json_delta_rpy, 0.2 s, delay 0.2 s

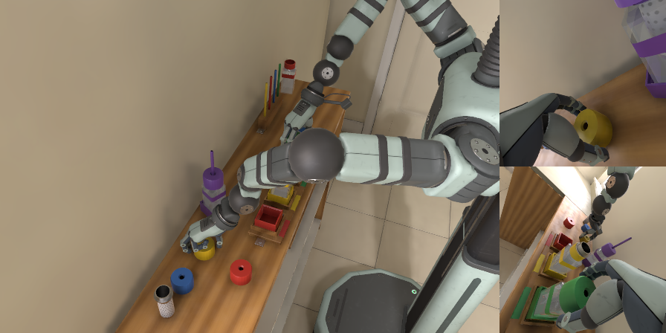R 436 -7 148, 0 -1 -100, 46 89 -1, 63, tips 13 1 104, 20 77 105, 5 77 105, -8 34 55. L 565 335 26, 0 1 -100, -87 -50 -1, 62, tips 13 -2 105, 20 -77 106, 5 -77 106, -8 -34 56. Base. Camera 245 875 875, 26 -69 -68, -93 -37 2

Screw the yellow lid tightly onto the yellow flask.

{"right": {"position": {"x": 0.1, "y": -0.3, "z": 0.5}, "rotation": {"roll": 0.1, "pitch": 0.0, "yaw": 23.8}}, "left": {"grip": 0.78}}
